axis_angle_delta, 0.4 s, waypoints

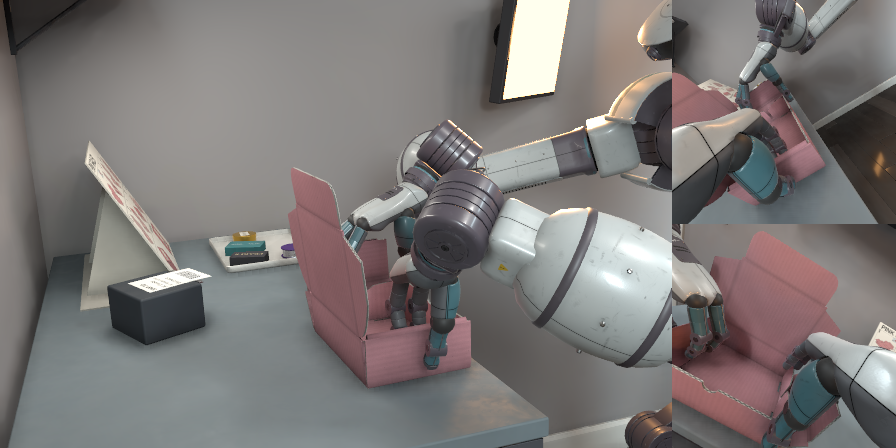R 772 56 927, 20 11 -97, 97 15 21, 111, tips 21 -7 154, 30 118 156, 6 131 153. L 755 257 899, 2 -13 -99, -15 98 -13, 28, tips 21 -34 153, 30 -82 154, 6 -82 154. Base. Camera 1026 1145 1283, -18 -96 -22, -98 19 -5

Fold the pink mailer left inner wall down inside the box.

right position: 0.1 0.1 -0.6; rotation: 0.20 0.97 -0.14 1.3; gripper: 9.7; thumb: 0.0 0.3 0.1; index: 0.0 0.0 0.0; middle: 0.0 -0.4 0.1
left position: 0.2 0.2 -1.2; rotation: 1.00 0.09 -0.01 4.1; gripper: 2.6; thumb: 0.0 0.0 0.0; index: 0.0 0.0 0.0; middle: 0.0 0.1 0.0
base: 0.0 0.0 0.0
